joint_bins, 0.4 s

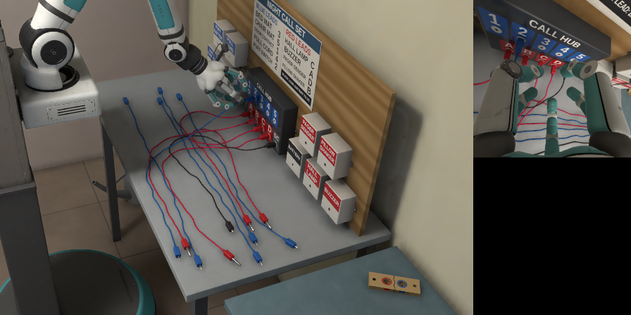R joints -7 31 132 32 -32 97, 606 -4 194, 70 -19 -68, -46 -85 -23, 50, tips 0 -33 147, 32 -10 147, 19 27 147, -20 27 147, -31 -10 147. Torso joints 791. Base. Camera -97 -1507 1201, 34 72 -60, 92 -40 5

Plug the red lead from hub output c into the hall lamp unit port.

146 136 125 170 118 119 82 128 128 128 128 128 128 128 128 128 128 128 128 128 128 128 128 128 128 128
